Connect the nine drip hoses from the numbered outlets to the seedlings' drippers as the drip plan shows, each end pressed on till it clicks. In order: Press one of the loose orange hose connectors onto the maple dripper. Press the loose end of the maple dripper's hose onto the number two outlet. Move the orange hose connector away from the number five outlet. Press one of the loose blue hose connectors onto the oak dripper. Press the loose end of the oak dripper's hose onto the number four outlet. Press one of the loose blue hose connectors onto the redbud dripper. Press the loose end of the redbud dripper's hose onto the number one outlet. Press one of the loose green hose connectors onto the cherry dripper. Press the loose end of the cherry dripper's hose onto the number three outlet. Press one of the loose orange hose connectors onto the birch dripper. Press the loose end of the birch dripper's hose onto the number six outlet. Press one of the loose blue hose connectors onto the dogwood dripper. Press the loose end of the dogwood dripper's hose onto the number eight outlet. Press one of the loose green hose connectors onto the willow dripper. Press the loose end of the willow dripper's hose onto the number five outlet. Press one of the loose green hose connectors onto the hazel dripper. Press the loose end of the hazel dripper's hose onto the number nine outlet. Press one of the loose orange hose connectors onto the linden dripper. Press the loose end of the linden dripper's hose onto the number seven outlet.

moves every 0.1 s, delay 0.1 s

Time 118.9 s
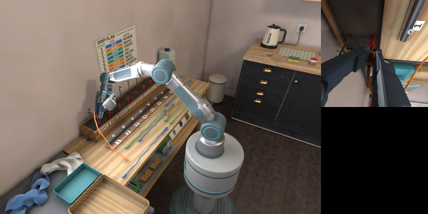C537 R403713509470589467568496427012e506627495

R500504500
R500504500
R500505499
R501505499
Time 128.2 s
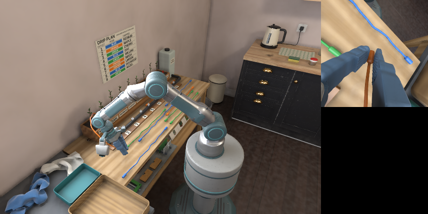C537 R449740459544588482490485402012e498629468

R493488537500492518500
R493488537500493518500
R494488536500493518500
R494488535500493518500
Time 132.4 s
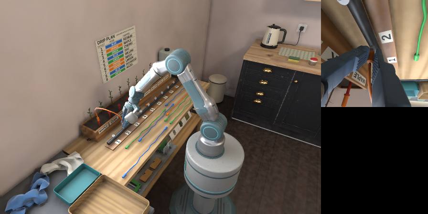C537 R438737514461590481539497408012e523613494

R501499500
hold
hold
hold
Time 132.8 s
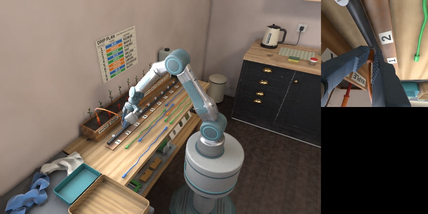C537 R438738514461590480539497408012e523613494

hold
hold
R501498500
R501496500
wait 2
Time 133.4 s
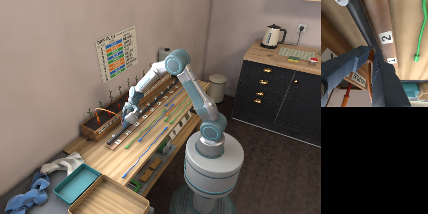C537 R438738514461590480539497408012e524613494

R501498499
hold
hold
hold
R501499499
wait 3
R501499499500500500514
R501499499500500500512
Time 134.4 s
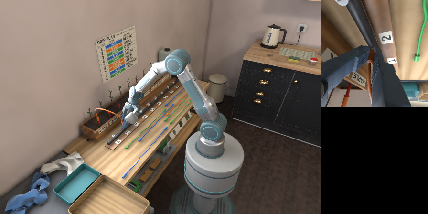C537 R438738514461590481539497408012e524613494

hold
hold
hold
R506496502
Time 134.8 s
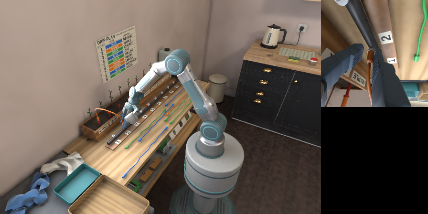C537 R438738514461590481539497408024e524613494

R514492504500500500512
R521484506500503499500
R523478505500507499500
R521471503500512498500
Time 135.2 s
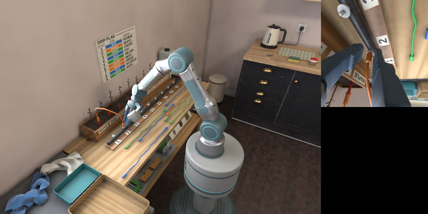C537 R444734516461590482536497407030e528610493

R517467501500517496500
R513465501501519495500
R510467501501519495500
R505473503500519496500
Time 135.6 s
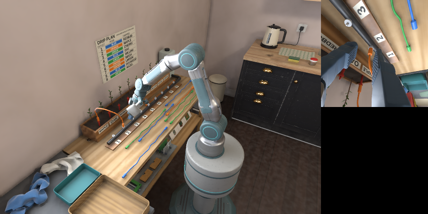C537 R451719517462592493510496401036e542602484

R500480506500520496500
R493491510500520495500
R486499513501520496500
R480508516501520496500
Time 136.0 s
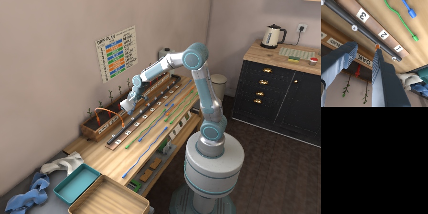C537 R449714520467594501485496401036e543601482

R477513518501520496500
R475515519500519496500
R475515519501518497500
R479513515501515498500
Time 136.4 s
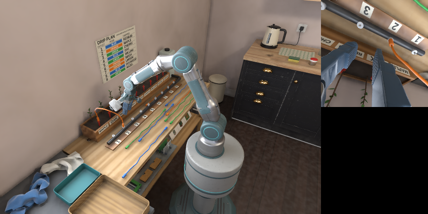C537 R439720528474596510459498409036e531607486

R485510511501512498500
R492504506500507499500
hold
R500499500
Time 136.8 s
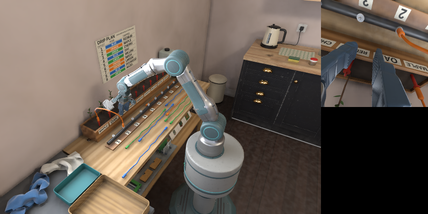C537 R434724532479597514446500416036e522612489

hold
hold
hold
R501498499 B500499500
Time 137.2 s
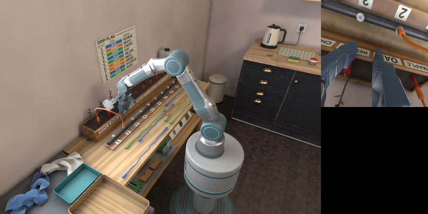C537 R434724532478597514446500416036e522612489

B498493500
B495482500
B491469500
B487457500
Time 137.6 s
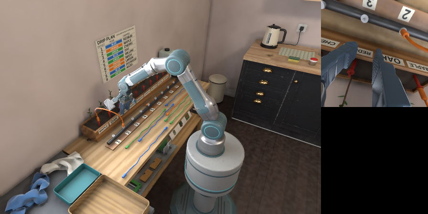C537 R436724535478597514446500416036e524612492

B484448500
B482441500
B481437500
B481434500
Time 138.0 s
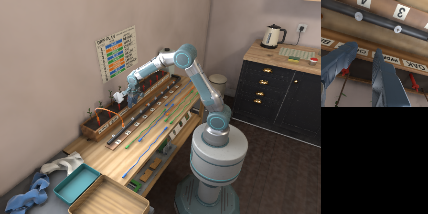C537 R448724555478597514446500416036e535612510

B481435500
B482439500
B483445500
B486453500
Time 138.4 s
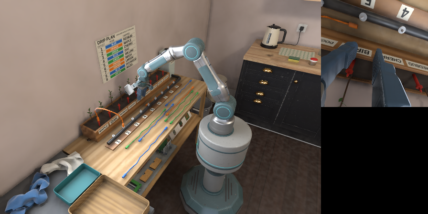C537 R464724581478597514446500416036e552612538

B489464500
B493477500
B497489500
hold
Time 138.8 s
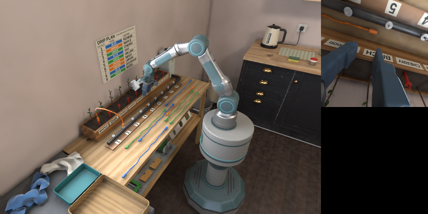C537 R469724590478597514446500416036e558612547

hold
hold
hold
R501505499
